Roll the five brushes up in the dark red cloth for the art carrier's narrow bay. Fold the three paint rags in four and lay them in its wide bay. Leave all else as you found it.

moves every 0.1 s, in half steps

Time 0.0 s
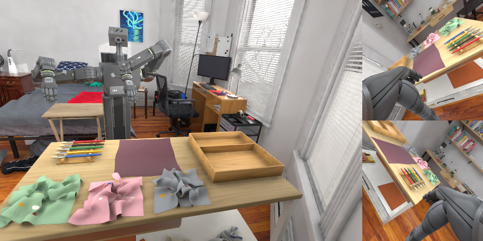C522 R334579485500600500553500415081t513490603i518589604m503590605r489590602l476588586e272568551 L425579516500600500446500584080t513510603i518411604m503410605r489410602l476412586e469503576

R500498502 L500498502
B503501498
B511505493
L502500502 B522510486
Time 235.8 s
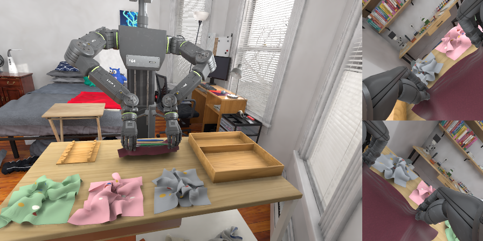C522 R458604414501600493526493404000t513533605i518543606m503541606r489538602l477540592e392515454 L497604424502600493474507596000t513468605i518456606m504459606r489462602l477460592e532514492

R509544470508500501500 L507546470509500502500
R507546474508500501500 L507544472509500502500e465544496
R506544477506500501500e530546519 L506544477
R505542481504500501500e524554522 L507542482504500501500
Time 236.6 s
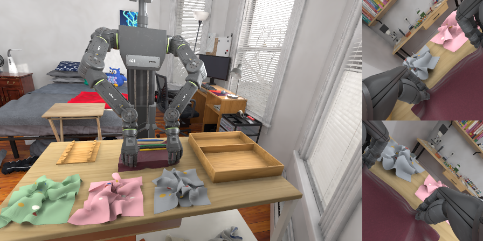C522 R460618407500600500526500403000t513533605i518543606m503541606r489538602l477540592e401529459 L498618417500600500474500596000t513467605i518456606m504458607r489462602l477460592e522526490

R500516498 L502516498
hold
hold
hold
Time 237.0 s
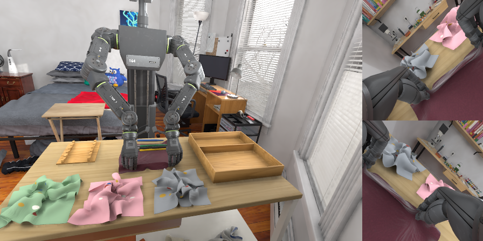C522 R460621406500600500526500403000t513533605i518543606m503541606r489538602l477540592e403531460 L499621416500600500474500596000t513467605i518456606m504458607r489462602l477460592e520528491

hold
Rt506541474i497477487m502487492r500501500 Lt506460474i497523487m501514491r500499500e499510504
Rt503527486i498488494m501496496r499507501l498506501 Lt503474486i499512494m500505495r499493501l499494501
Rt500501497i499506499m500510499r499514501l498513501 Lt501499497i500493500m500489500r499486501l499485501
R500498502t500487499i500515499m501516499r499519500l500520500 Lt500514499i499485500m500487499r500484501l500480500
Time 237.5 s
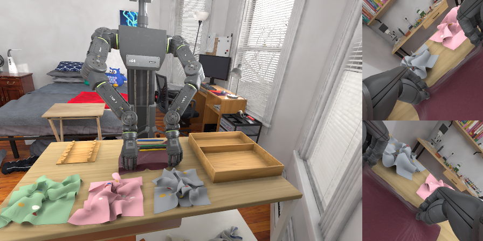C522 R460621406500600500526500403000t512534604i516546606m503545606r488544603l475546593e403531460 L499621416500600500474500596000t513466604i520455606m503454606r489455602l476454593e520529491

Rt500483500i502516499m500516499r501514499l501517499 Lt499517500i498484499m501484499r500485500l501486499
Ri501513500r501510499l501509499 Lm500490499r501490499
Rt500494500i500505500m500504500l501503499 Lt500506501i499496500l501497499
Ri500500501 Lm500499500
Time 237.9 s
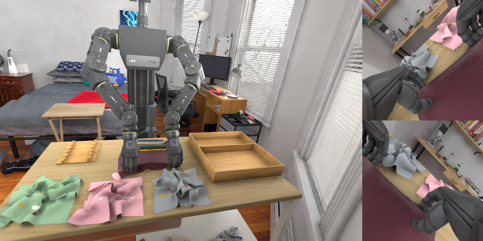C522 R460621406500600500526500403029t512518604i518561605m503560605r489560602l477561592e403531461 L499621416500600500474500596029t512482604i518439605m503440605r489440602l477440592e520529491

Li500501500
Ri500499500 Lt500499500m500501500e499510506
hold
hold
